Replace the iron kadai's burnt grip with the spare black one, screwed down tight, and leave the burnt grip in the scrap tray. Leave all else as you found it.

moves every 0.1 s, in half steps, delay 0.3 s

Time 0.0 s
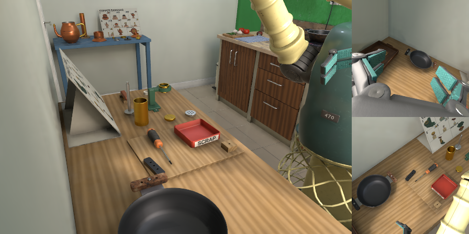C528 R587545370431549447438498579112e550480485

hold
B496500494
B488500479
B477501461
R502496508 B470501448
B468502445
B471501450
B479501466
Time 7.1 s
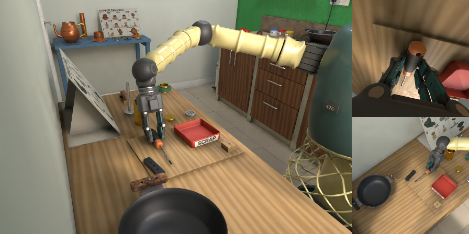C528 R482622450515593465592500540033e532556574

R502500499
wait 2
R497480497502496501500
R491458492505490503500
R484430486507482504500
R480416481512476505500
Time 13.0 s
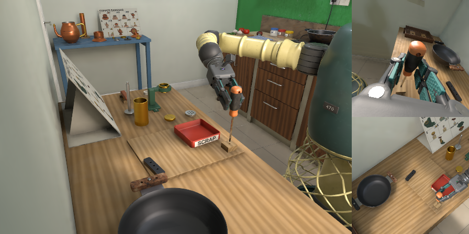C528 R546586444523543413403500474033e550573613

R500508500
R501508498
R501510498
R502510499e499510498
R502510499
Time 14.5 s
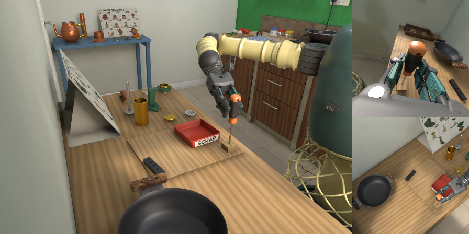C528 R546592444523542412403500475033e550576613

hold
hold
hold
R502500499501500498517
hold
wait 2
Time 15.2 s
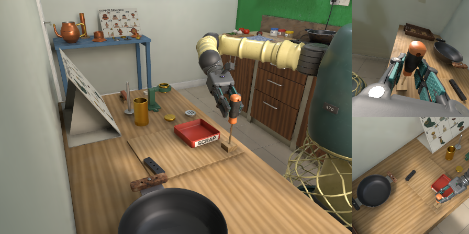C528 R546592444523543412403499475034e550576613

R501498498507500502500
R501498496518500505500
R500496494534500509500
R500494492548500514500
R500492492557500517500
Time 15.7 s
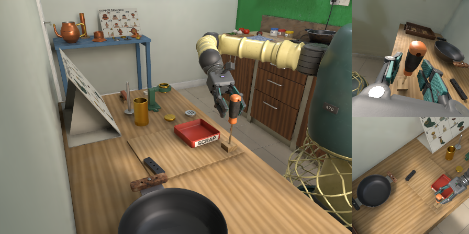C528 R546592444523546414403500475050e550575613

R502490493559500518500
R502490493561502518500
R502490493561502518500
R500488492561500518500
R502488491561500516500e484412378
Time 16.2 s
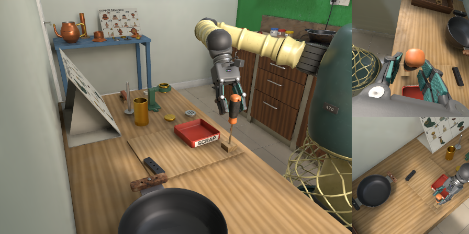C528 R547591442515581444403500474050e542556597

R502490493554500516500
R503492495543500513500
R501494498529500508500
hold
R500500500
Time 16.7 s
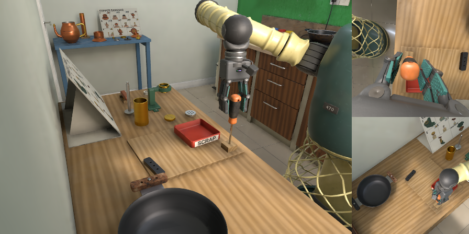C528 R547589441504599487403500475050e537532568

hold
hold
hold
hold
hold
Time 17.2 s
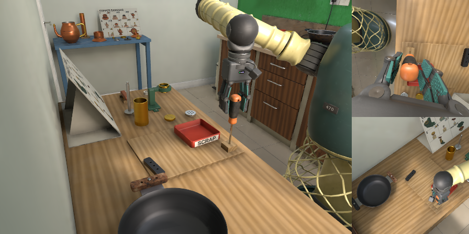C528 R547588441500600500403500475050e537527560

hold
R507500496
R511500495500500500460
R509500495500500500460
R504500499500500500460
R500500500500500500464
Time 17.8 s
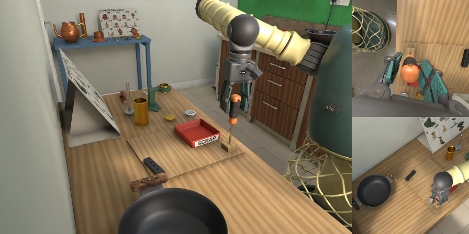C528 R548588440500600500403500475050e537527560

hold
hold
hold
hold
hold
hold
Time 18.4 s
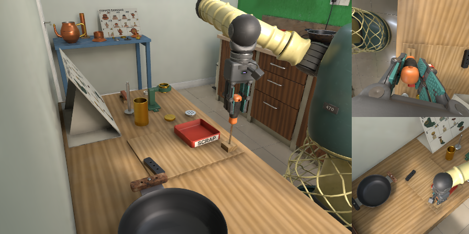C528 R548588440500600500403500475031e537527559

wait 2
R500486500
R500468500
R500452500501502502500
R499444498501504502500
R499432498500510500500
R499420496500520500500e516466498
R488418489500534500500
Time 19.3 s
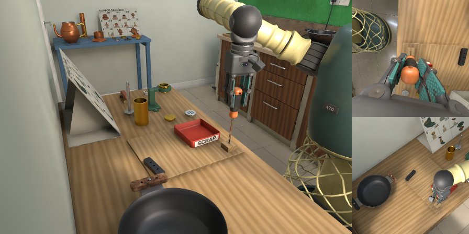C528 R548582440500600500403500476031e538524560

R476432476501548502500
R458458454502570501500
R442482435501588502500
R432496428499596502500
R430502428499598502500e508478425
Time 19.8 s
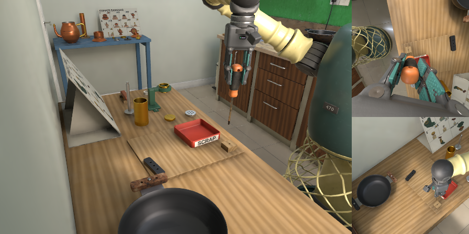C528 R545562436500600500400500507031e543514557

R429502427499600502500
R429504425499600504500
R431502426499598504500
R432502428499598504500
R430502428499600504500
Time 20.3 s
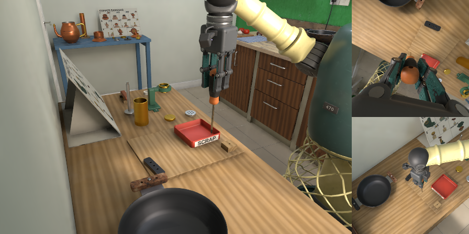C528 R526561417501600501444500583031e545506538

R429504427499600504500
R431502426499600504500
R431502426501598504500
R435504431501592504500
R440508436499586504500
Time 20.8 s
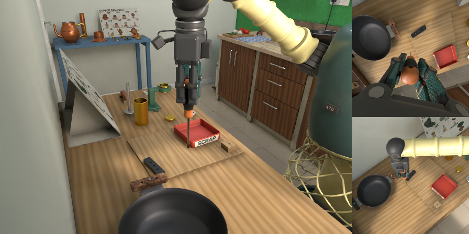C528 R507561398501600500532499595031e550503513

R449508446499578504500
R458510456499568502500
R469510465499550502500
R481508478501532502500
R491504490501516502500
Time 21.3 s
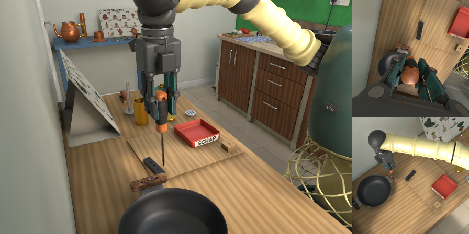C528 R492562383501600500588499548031e554511485

hold
hold
hold
hold
hold
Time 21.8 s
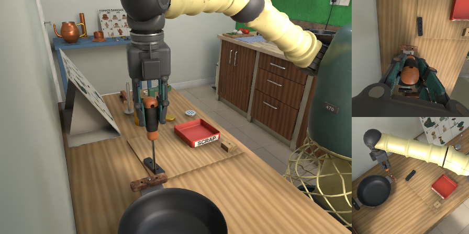C528 R487564378500600500597500523031e556517476

hold
Re493508504
Re484520509
Re478528510
Re476530511
Re477532508
Re479534506
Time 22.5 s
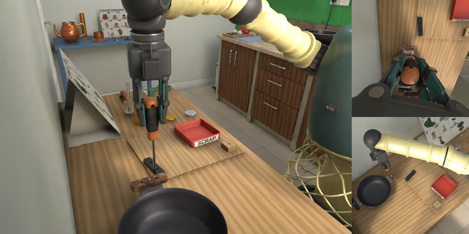C528 R487564377500600500597500523031e554519477

Re479536506
R500500500e480534504
Re484536501
Re485538498
Re487538498
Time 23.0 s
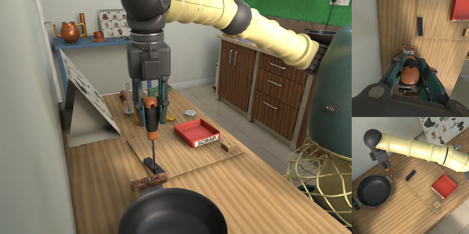C528 R487564378500600500597500523031e548527479

Re486536496
R502500499e488538495
Re491538492
Re493538490
hold
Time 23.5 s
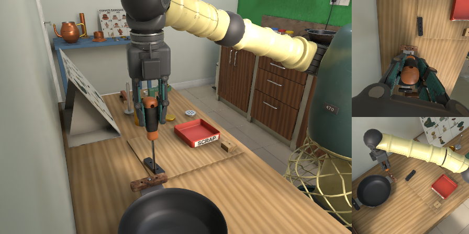C528 R487564378500600500597500523031e544537479

hold
hold
hold
hold
R500500500
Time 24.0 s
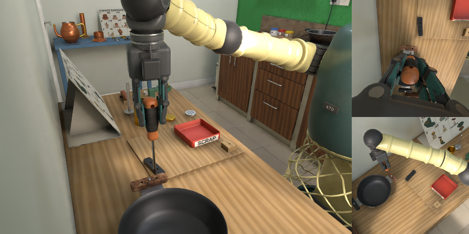C528 R487564378500600500597500523031e542544478

R498502501
R497506503
R495508504e500492506
R495506504
R495504504
R495506504
R493508504
